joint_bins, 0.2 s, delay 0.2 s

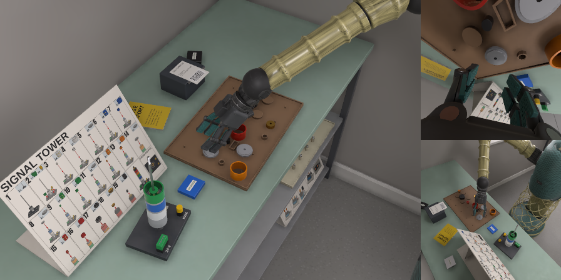R joints 126 31 44 103 -72 -24 15, 842 -47 78, 42 44 -79, -71 70 1, 61. Torso joints 518. Base. Camera 307 757 1122, 37 -57 -74, -84 -55 0

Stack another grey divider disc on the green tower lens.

125 126 126 128 122 132 133 139 126 128 128 128
